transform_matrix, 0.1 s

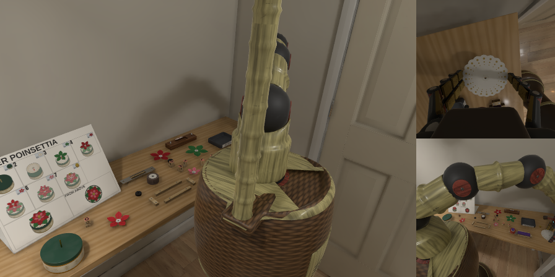R 343 -708 856, 0 1 -100, -95 32 0, 110. Camera -257 674 1612, 50 -73 -47, -81 -58 4
matrix: -0.323 -0.947 0.001 0.343 -0.946 0.323 0.009 -0.708 -0.009 0.003 -1.000 0.856; gripper: 0.110

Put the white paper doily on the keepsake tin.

matrix: -0.323 -0.947 0.000 0.344 -0.946 0.323 0.009 -0.700 -0.009 0.003 -1.000 0.870; gripper: 0.102
